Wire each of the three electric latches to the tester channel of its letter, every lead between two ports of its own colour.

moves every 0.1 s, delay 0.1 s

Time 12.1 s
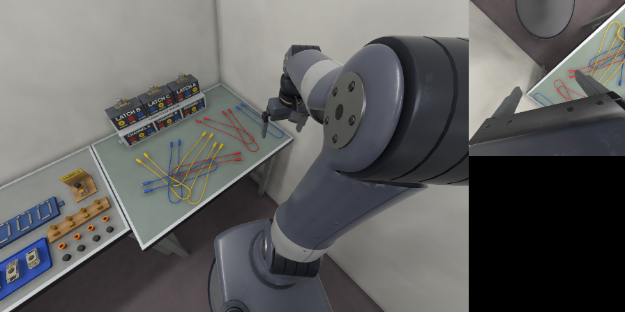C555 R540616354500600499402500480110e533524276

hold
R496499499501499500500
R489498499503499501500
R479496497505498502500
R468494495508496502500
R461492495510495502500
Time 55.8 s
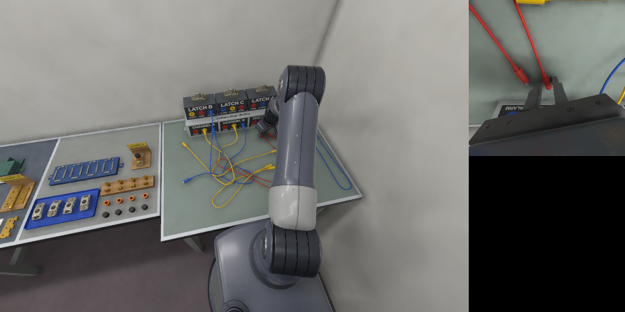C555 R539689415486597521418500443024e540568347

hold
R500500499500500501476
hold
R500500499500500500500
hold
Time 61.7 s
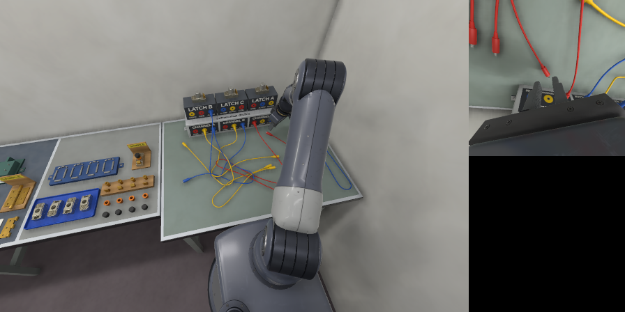C555 R549677416480597516434499425024e547565344

R497521502501492500500
R499520500501497500500
R500517499
R500514499
R500509499
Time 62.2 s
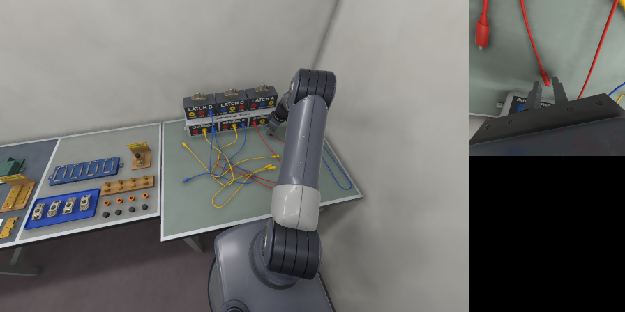C555 R548687417479597515440499420024e547572348

R501504499
hold
hold
R500500499500500500476
hold
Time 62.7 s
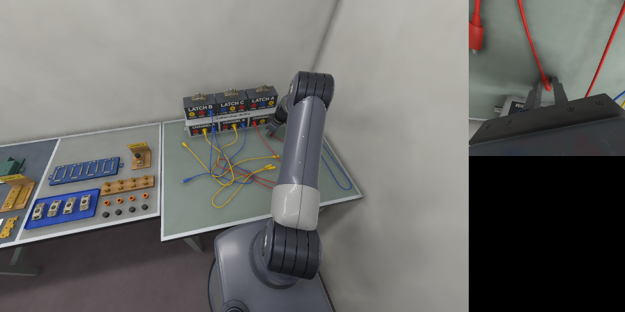C555 R548689417479597515440500420019e548573348

hold
hold
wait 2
R500494499
R499486499499501500500
R494476499499504500500
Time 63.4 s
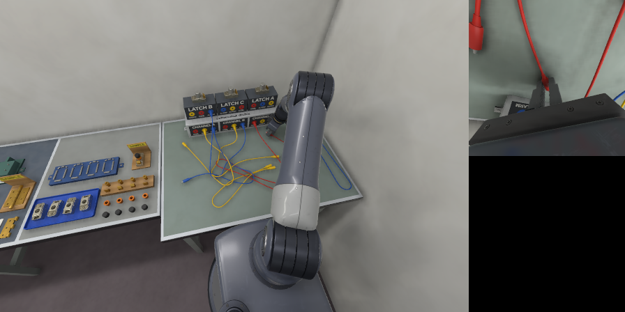C555 R548686417479597515440499420011e547571348

R487469499500508500500
R475466498500515500500
R465467498500522500500
R459468498500526500500
R457468497500527500500
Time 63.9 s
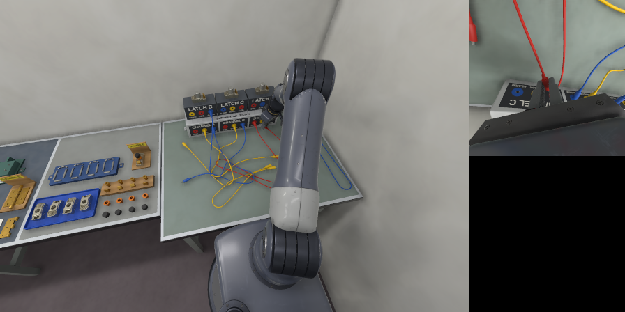C555 R534669417486597520417500444011e537558340

R458470498500526500500
R462474501500524500500
R470482508500519500500
R480491514500512501500
R489498514
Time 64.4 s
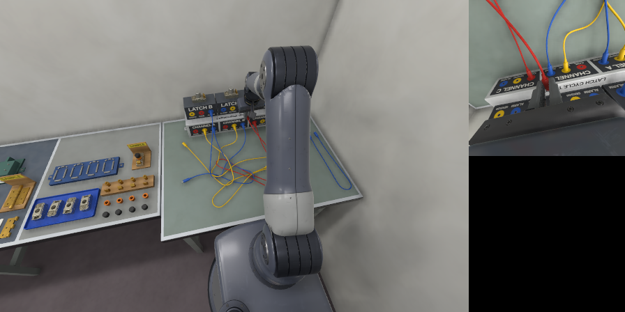C555 R516658419495597524403500477011e525553336

R496500510500501500500
R499500505
hold
hold
hold
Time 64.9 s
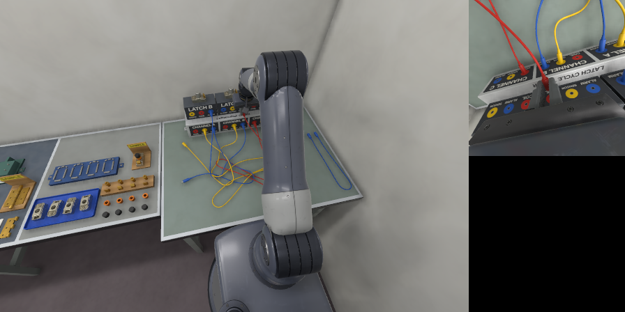C555 R514658423495597524402500480011e524555338

R501499500
hold
hold
hold
hold
R500499503
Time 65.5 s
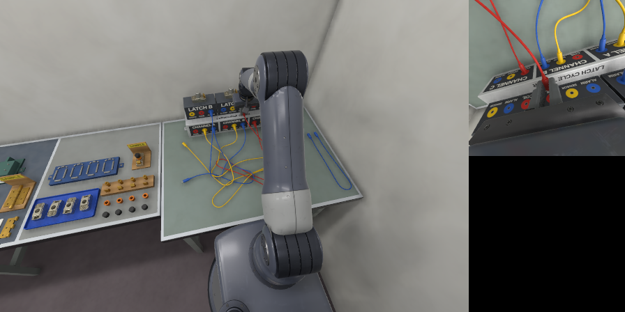C555 R514658424495597524402500480011e524556338

R499499507501501500500
R499499510
R498499512
R498499512
R498499509
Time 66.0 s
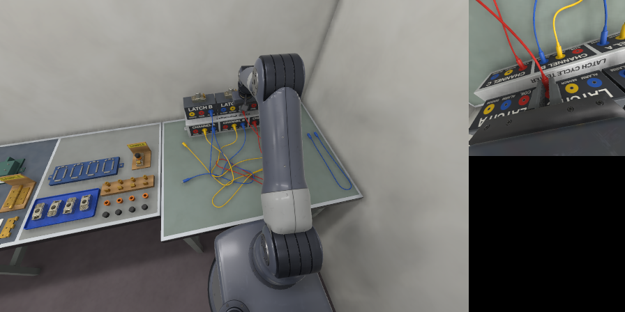C555 R513658429495597525402500481011e523560341

R499499508501500501500
R498499510
R498500512
R498500510
R498500509
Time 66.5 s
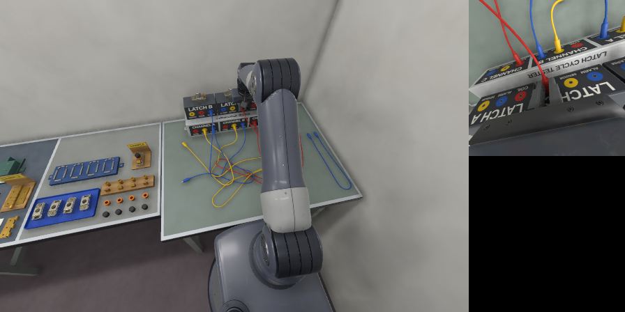C555 R513658432495597524402500481011e523562344

hold
hold
R500500504
R500500500502500500513
R501500499
hold
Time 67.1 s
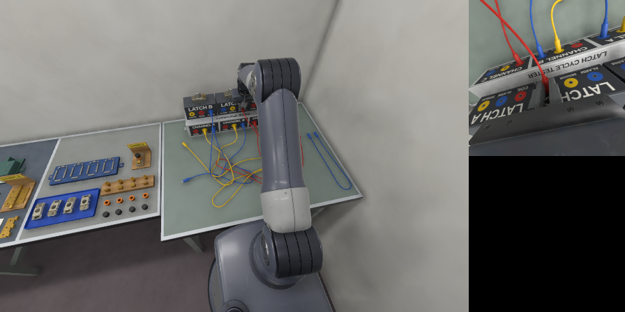C555 R513658431495597525402500481021e523561342

R501499499
R501497498
R502493493
R504489485500503500500
R511487473500511500500
